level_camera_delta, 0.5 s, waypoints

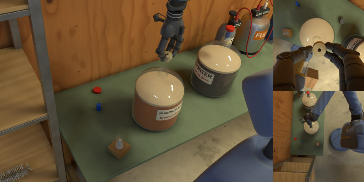R 195 765 993, 2 100 2, 63 -3 78, 33, tips 0 -28 176, 15 28 178, -15 27 178. Camera 1844, 6 71 71, 100 -9 0

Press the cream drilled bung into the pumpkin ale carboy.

R496541493500500500485t500513496i500489497m500491498
